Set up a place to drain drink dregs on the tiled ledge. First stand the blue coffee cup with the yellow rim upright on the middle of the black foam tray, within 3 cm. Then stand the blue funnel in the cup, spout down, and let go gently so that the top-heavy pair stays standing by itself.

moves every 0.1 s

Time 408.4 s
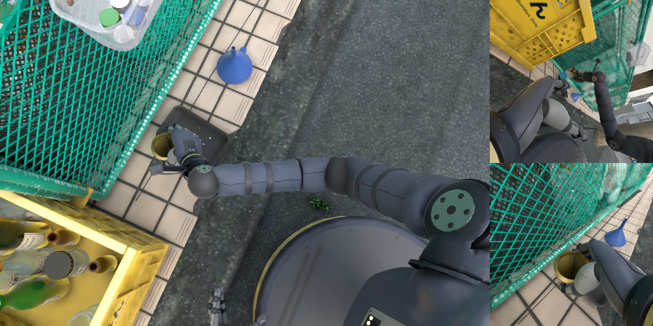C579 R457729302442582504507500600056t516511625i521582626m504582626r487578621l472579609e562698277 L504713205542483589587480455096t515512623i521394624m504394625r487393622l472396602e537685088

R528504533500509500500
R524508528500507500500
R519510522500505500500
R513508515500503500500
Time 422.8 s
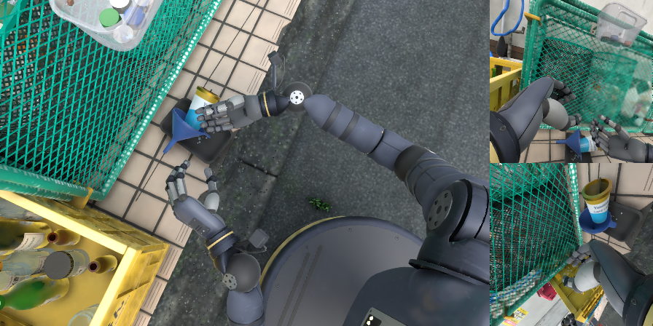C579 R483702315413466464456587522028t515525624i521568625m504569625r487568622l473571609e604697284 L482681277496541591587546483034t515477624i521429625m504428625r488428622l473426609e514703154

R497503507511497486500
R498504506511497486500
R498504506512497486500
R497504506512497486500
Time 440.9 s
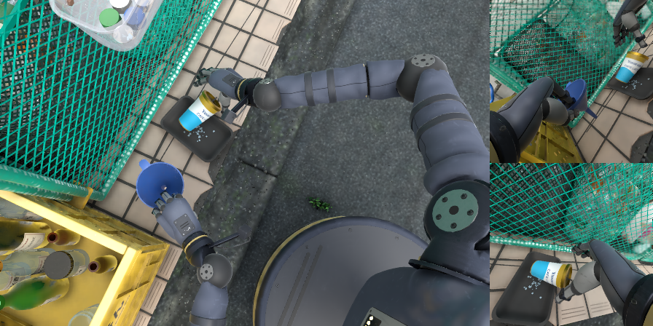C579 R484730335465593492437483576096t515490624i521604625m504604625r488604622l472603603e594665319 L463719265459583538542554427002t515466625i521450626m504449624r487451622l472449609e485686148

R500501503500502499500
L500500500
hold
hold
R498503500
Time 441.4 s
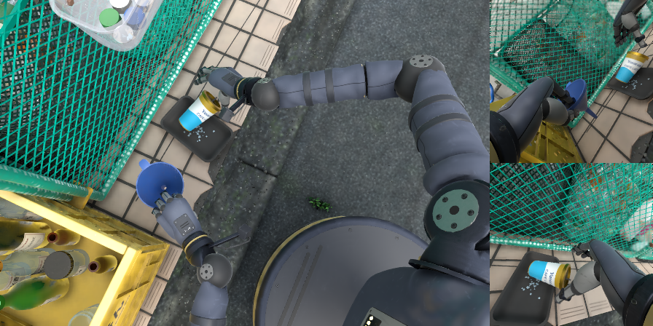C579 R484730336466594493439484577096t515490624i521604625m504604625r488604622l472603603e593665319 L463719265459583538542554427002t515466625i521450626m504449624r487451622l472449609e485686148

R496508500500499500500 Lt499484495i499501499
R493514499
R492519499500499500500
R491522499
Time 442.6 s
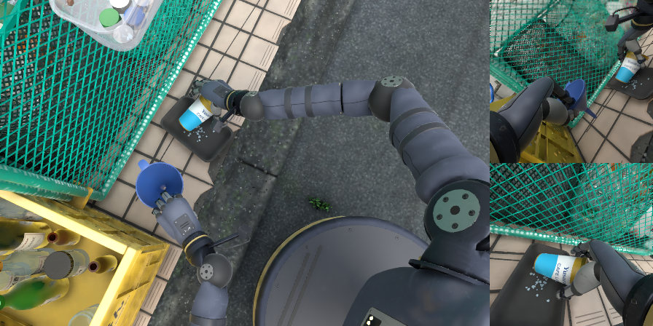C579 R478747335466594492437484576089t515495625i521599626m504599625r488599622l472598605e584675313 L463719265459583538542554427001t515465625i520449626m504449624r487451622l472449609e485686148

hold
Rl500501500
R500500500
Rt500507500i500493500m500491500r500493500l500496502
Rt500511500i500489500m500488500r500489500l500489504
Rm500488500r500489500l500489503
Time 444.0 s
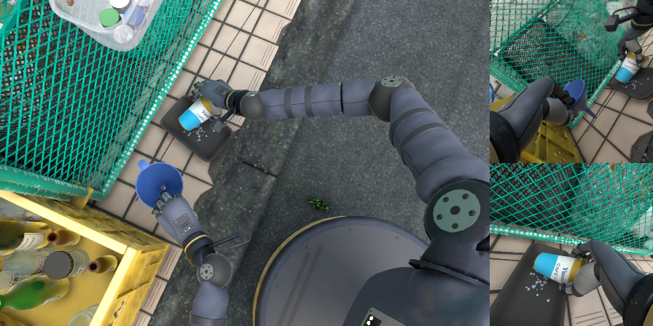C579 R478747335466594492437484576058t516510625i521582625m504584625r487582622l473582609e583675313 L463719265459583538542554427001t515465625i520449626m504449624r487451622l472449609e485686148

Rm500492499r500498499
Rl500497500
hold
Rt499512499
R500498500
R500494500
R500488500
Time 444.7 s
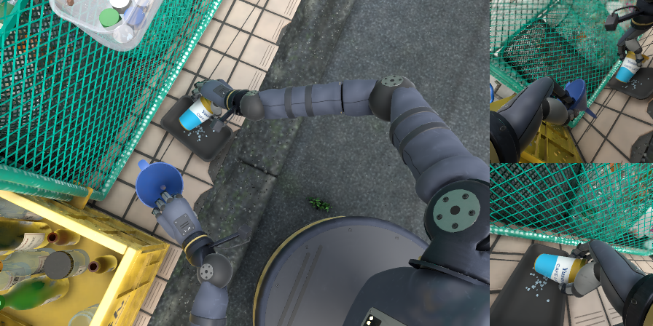C579 R478746335466594493437484576057t515510624i521581625m504583625r487582621l473579609e584675313 L463719265459583538542554427001t515465625i520449626m504449624r487451622l472449609e485686148

R500483499501499499500
R499481498503497499500
R499481498505495498500
R498484496508493497500
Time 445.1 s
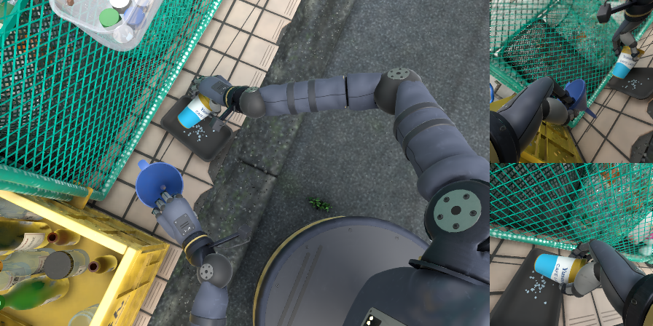C579 R478739334468595495434482573057t515510624i521581625m504583625r487582621l473579609e585671316 L463719265459583538542554427001t515465625i520449626m504449624r487451622l472449609e485686148

R497489495510490496500
R498494494512488495500
R498495494513488495500
R497495493514488495500
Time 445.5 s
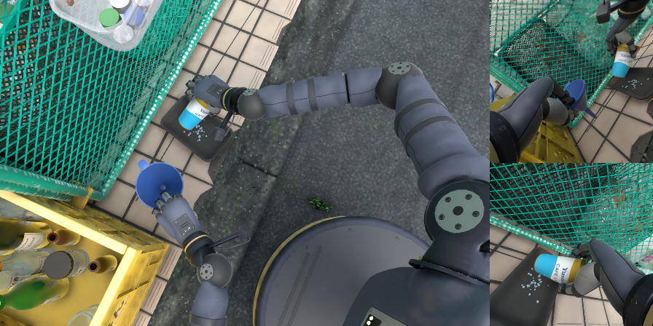C579 R477735333475596507422475557057t515510624i521581625m504583625r487582621l473579609e585668318 L463719265459583538542554427001t515465625i520449626m504449624r487451622l472449609e485686148

R497496493514487495500
R498496493513487495500
R498495493513488495500
R498496493513488495500
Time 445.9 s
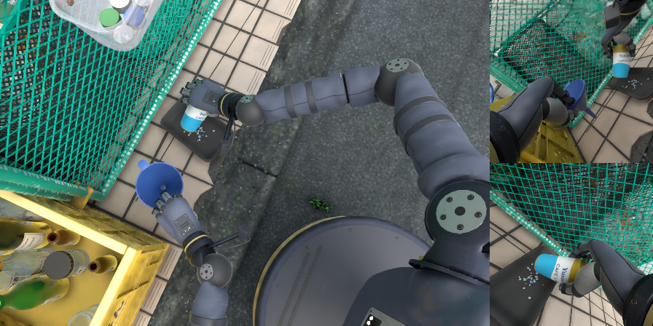C579 R476733330479595523411472536057t515510624i521581625m504583625r487582621l473579609e583667319 L463719265459583538542554427001t515465625i520449626m504449624r487451622l472449609e485686148

R497497493513487495500
R497497493514487495500e495494503
R498499493514488495500e495494503
R498500493513488495500
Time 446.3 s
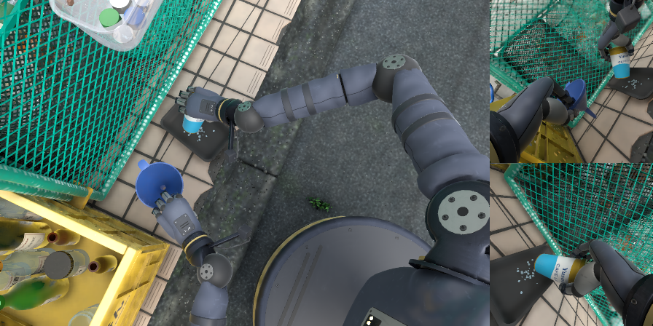C579 R475732328481590538404474513057t515510624i521581625m504583625r487582621l473579609e581665320 L463719265459583538542554427001t515465625i520449626m504449624r487451622l472449609e485686148

R498501493513488495500
R498502492513488495500
R498503492514487495500t498512499r501498500
R498502492514487495500
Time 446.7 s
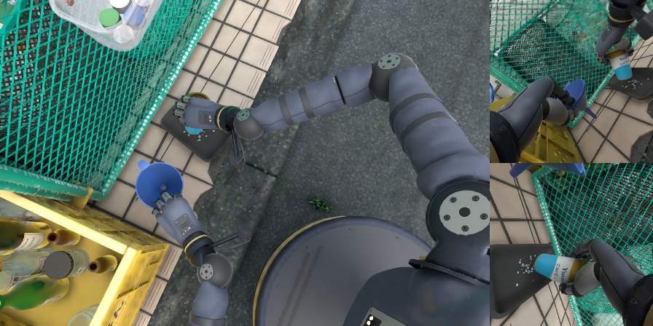C579 R474733325479583552402481490057t515510624i521581625m504583625r487582621l473579609e579664320 L463719265459583538542554427001t515465625i520449626m504449624r487451622l472449609e485686148

R498502492513488495500
R498503493513488495500
R498503493513488495500
R498503493513488495500
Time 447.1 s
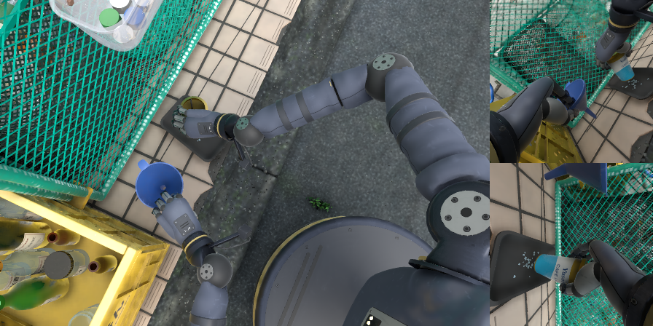C579 R473734322474573564405493470057t514510624i521581625m504583625r488582621l473579609e577664320 L463719265459583538542554427001t515465625i520449626m504449624r487451622l472449609e485686148

R498502494511489496500
R499501496509492497500
R500501497506495497500
R500500498503497498500
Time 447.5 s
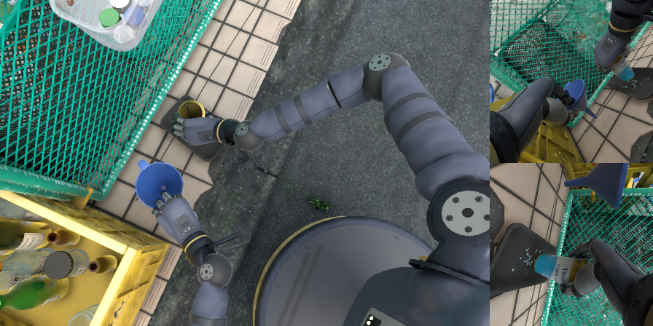C579 R472734321469565570410503458057t514510624i521581625m504583625r488582621l473579609e576663320 L463719265459583538542554427001t515465625i520449626m504449624r487451622l472449609e485686148

hold
hold
R500500500t500512499m501493499r500498500
hold
R500502500
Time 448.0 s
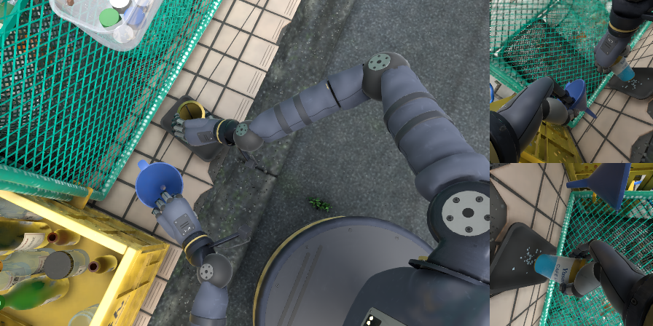C579 R472734320469565570410504457057t515510624i521581625m504583625r488582622l473579609e576663320 L463719265459583538542554427001t515465625i520449626m504449624r487451622l472449609e485686148

R500507499
R500512498
R501515498
R500513499
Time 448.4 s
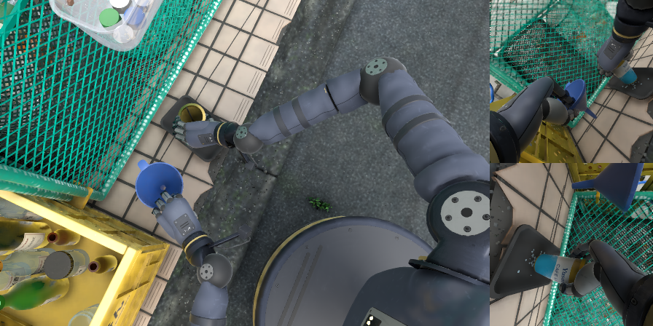C579 R472738320469565570410504457057t515510624i521581625m505583625r488582622l473579609e575666318 L463719265459583538542554427001t515465625i520449626m504449624r487451622l472449609e485686148

R500509500
R500505500t500506500i500498500m500497500r500499500
Rt499500500i500499500m500499500r500500501
Rt500498500i500502500m500502500r500502500l500502500
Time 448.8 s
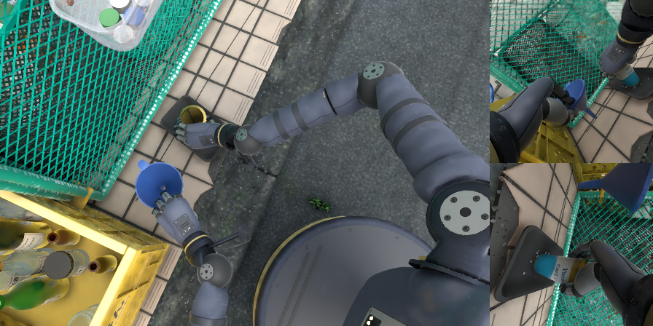C579 R472741320469565570410504457058t515509624i521581625m505583625r488582622l473579609e575668317 L463719265459583538542554427001t515465625i520449626m504449624r487451622l472449609e485686148

Rt500498500i500503500m500503500r500503500l500503500
Rt500497500i500505500m500504500r500504499l500505500
Rt500493500i500509500m500507500r500508500l500511499
Rt500486500i500516500m500515500r500514500l500515497
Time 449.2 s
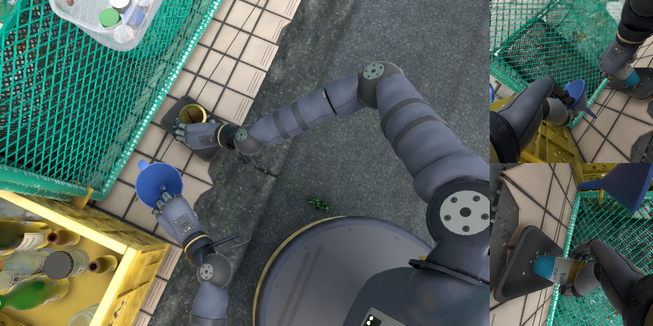C579 R472741320469565570410504457067t515505624i521586626m504588625r488587622l473585609e575668317 L463719265459583538542554427001t515465625i520449626m504449624r487451622l472449609e485686148

Rt500487500i500515500r500513500l500514496
Rr500510500l500510496
hold
Rl499503499
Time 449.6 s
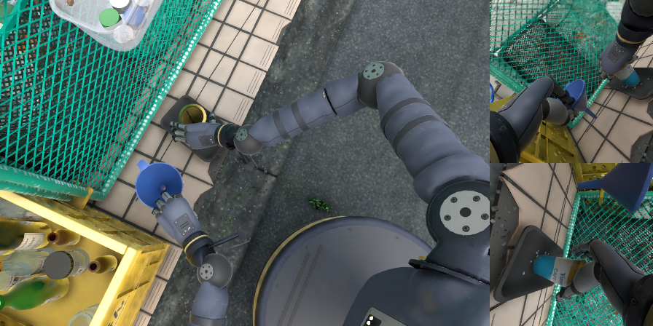C579 R472741320469565570410504457094t514492624i521601626m504601625r488601622l473600605e575668317 L463719265459583538542554427001t515465625i520448626m504449624r487451622l472449609e485686148

hold
hold
hold
Re506509496
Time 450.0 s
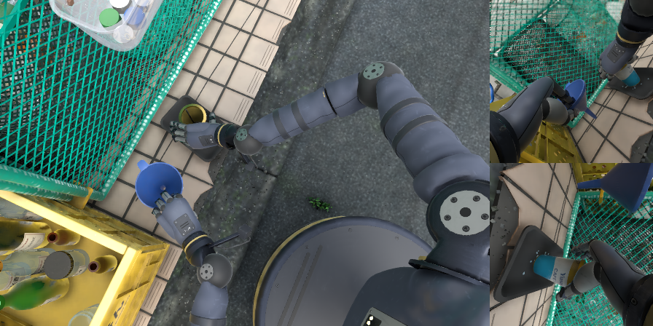C579 R472741320469565570410504457094t514492624i521601626m504601625r488602622l472600605e575668317 L463719265459583538542554427001t515465625i520448626m504449624r487451622l472449609e485686148

Re511516491
Re512519489
R500499500e512518488
Re511519487
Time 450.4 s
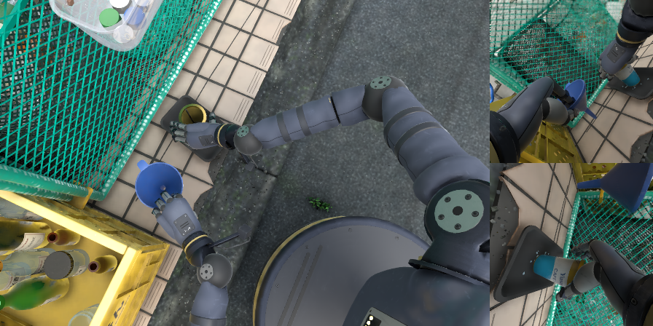C579 R472741320469565570410504457094t514492624i521601626m504601625r488602622l472600605e579675313 L463719265459583538542554427001t515465625i520448626m504449624r487451622l472449609e485686148

Re510519486
Re509518485
Re508518483
Re507518482
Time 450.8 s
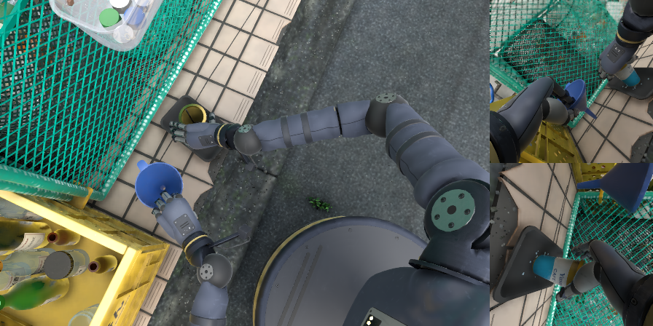C579 R472741320469565570410504457094t514492624i521601626m504601625r488602622l472600605e583683306 L463719265459583538542554427001t515465625i520448626m504449624r487451622l472449609e485686148

Re507518481
Re506518480
Re504518479
R501499498t501498499i500503499m500504500r500503500l500503498e504514482
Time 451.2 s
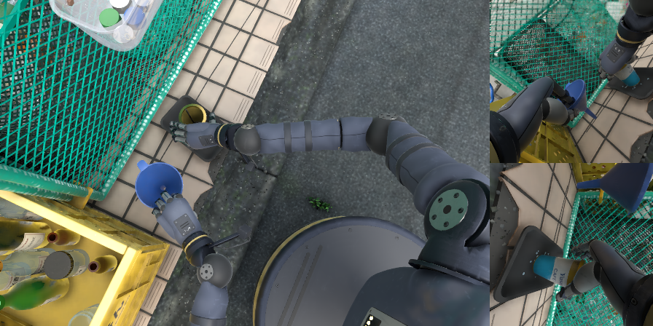C579 R472741320469565569410504457094t515492624i521601626m504601625r488602622l472600605e586690298 L463719265459583538542554427001t515465625i520448626m504449624r487451622l472449609e485686148

R502496494e504508489
R503492488
R505488481 Lr501502499
R510485477500499500500t500499500l499504498
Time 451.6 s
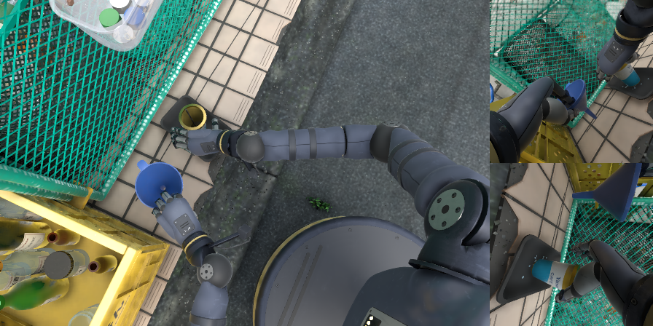C579 R474737313469565569410504456096t515490623i521604625m504605625r487605622l473600605e588693294 L463719265459583538542554427001t515465625i520448626m504449624r487450622l472449609e485686148

R515482478501498500500 L500499501
R523481483500495500500 L501496504
R532480492500492500500 L503490509500501500500
R540480501500489500500 L505483516499503499500
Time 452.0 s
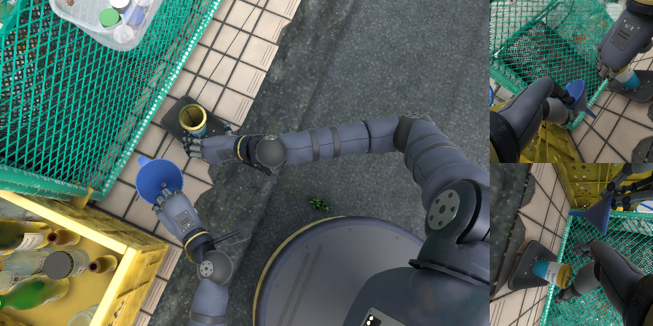C579 R485729308462564567414504448096t515489623i521604625m504605625r487605622l472603603e599689298 L464716268459583538541554427001t515464624i520448626m504449624r488450622l472449609e484685150

R545480506500487500500 L506476523499504498500
R546481512500486500500 L507472527499504498500e488484525
R543483520500485500500 L508470528500504498500e489482527
R540485528500484500500 L508471529500505498500
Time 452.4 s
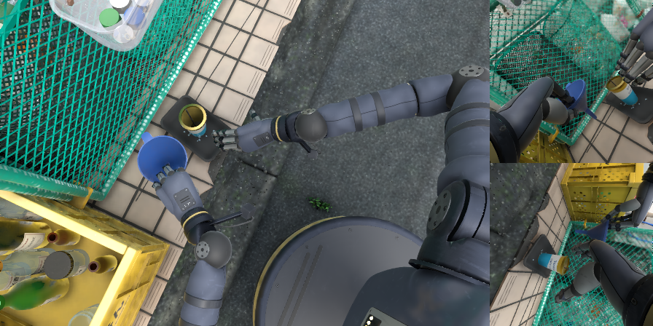C579 R504721313449564557428504431096t515489623i521604625m504605625r487605622l472603603e617665313 L467704279465585540538552424001t515464624i520448626m504449624r488450622l472449609e480679160

R537486534500483500500 L508474530499505498500
R535488537500483499500 L508480532499505498500
R532489536500485500500 L509488534499505498500
R526490530500488500500 L510495535500504498500t500485494i501503498r500502499e505488532
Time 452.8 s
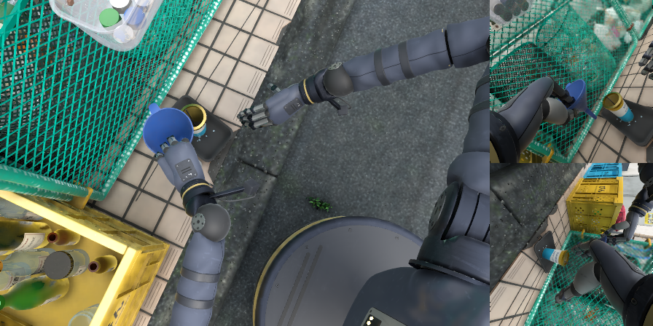C579 R518716327437564543446504416096t515489623i521604625m504605625r487605622l472603603e619632323 L471697294470586541534550420001t515464624i520448626m504449624r488450622l472449609e479673173

R517494520500492500500 L510498536500504498500i501504498e503482533
R509496511500496499500 L510500535499505498500t500483494i500504498e501475533
R505499504500498499500 L509501533499505498500t500481493i500504498m500501499r501503499e503473532
L508500528500504499500i499504498e506480526
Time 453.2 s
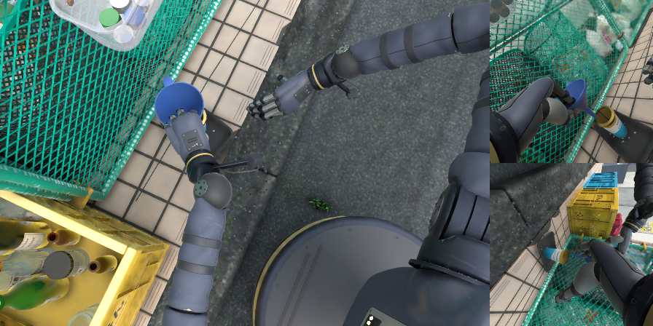C579 R521714331434565539452504413096t515489623i521604625m504605625r487605622l472603603e616623325 L475698309475588542530548417001t515465624i521449626m504449624r488449622l472449609e480663187

L505500520500502499500
L503500511500501499500t500483494i500502498m500499500r500504498
Lt500486495i500501499
Li500501499
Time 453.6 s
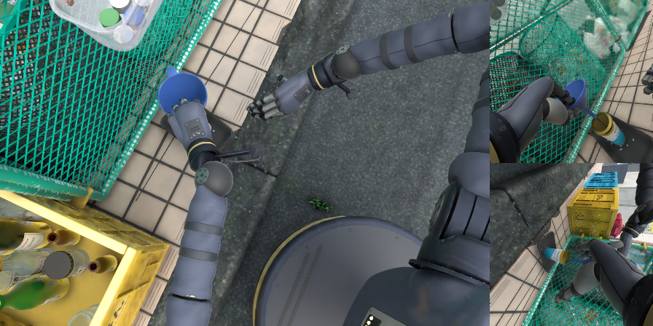C579 R521715331434565539451504413096t515489623i521604625m504605625r487605622l472603603e616623325 L477698313477588542529547417001t515465624i521449626m504448623r487450622l472449609e483660193

L500500500t500485495i500501499r500502499
Li500501499
hold
L500502500
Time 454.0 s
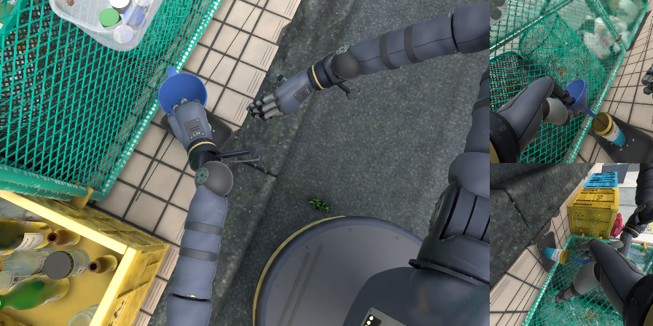C579 R521715331435565539451504413096t515489623i521604625m504605625r487605622l472603603e616623325 L477698313477588542529547417001t515465624i521449626m504448623r487449622l472449609e483660193

L501507499
L502515498501500500500
L502523498
L502528498
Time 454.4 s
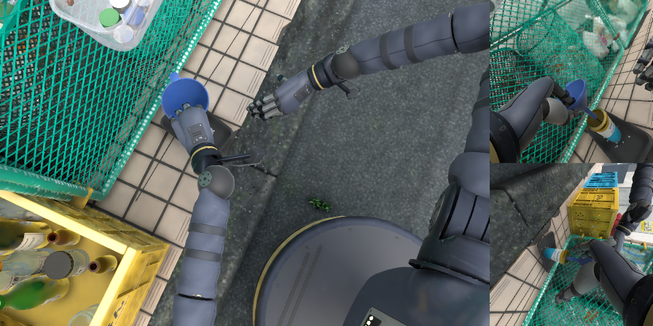C579 R521715331435565539451504413096t515489623i521604625m504605625r487605622l472603603e616623325 L477705312477587543529548417001t515465624i521449626m504448623r487449622l472449609e485664192

L502530499
L501530499
L500529499e511511502
L500525499
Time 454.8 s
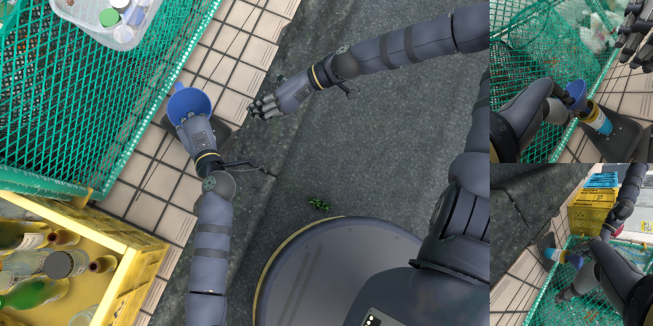C579 R521715331435565539451504413096t515489623i521604625m504605625r487605622l472603603e616623325 L478718312477587543529548417001t515465624i521449626m504448623r487449622l472449609e490671192

L500518500
L500512500
L500507500
L500505500
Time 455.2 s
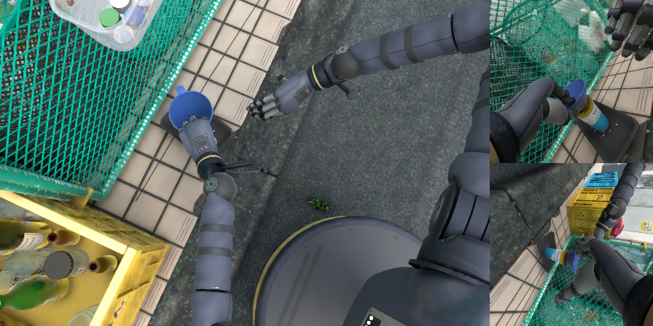C579 R521715331435565539451504413096t515489623i521604625m504605625r487605622l472603603e616623325 L478723312477587543529548417001t515465624i521449626m504448623r487449622l472449609e493673193

hold
hold
hold
Lt500492497
Lt500499500i500500501r500501500
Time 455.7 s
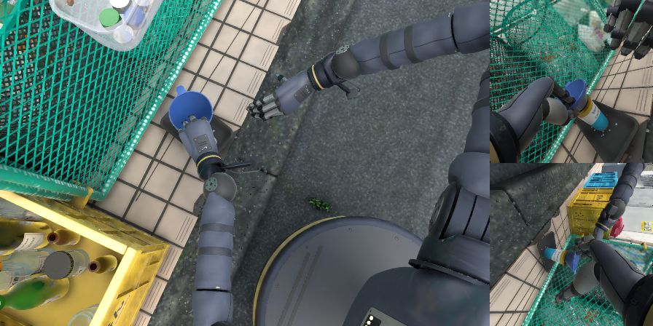C579 R521715331435565539451504413096t515489623i521604625m504605625r487605622l472603603e616623325 L478724312477587543529548417002t515466624i521449626m504448623r487449622l472449609e494673193

Lt500501500i500498501m500498500r500498500l500498500
Lt500502500i500497501m500497500r500497500l500497500
Lt500503499i500496500m500495500r500495500l500495500
Lt500507500i500491500m500492501r500491500l500490500
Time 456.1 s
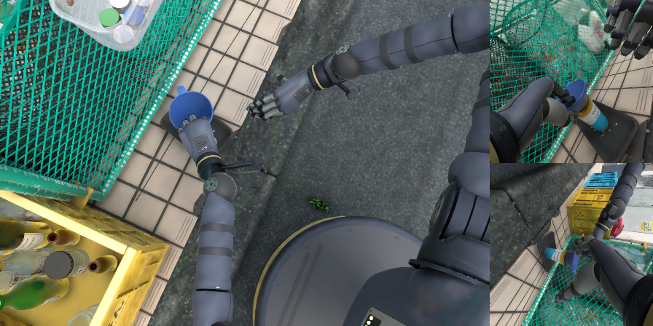C579 R521715331435565539451504413096t515489623i521604625m504605625r487605622l472603603e616623325 L478724312477587543529548417008t515468624i521446627m504444623r487446622l472445609e494673193

Lt500513500i500483500m500484502r500480500l500481500
Lt500513500i500482499m500484501r501484500
Lt500509500r501488500l500490500
Lt500502500i500495499m500495500l500493500
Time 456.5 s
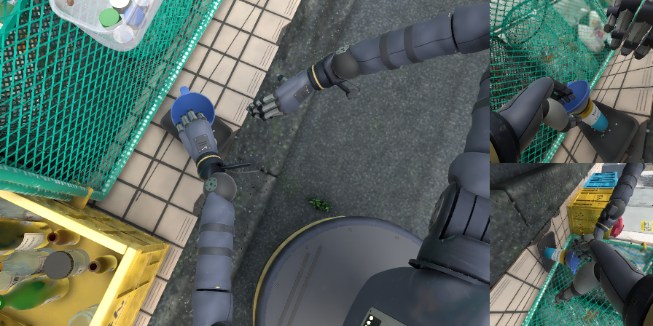C579 R521715331435565539451504413096t515489623i521604625m504605625r487605622l472603603e616623325 L478724312477587543529548417039t515481624i521427626m504428625r488428622l472428609e494673193

Lt500499500
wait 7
L500499499
L501497498
L502492496
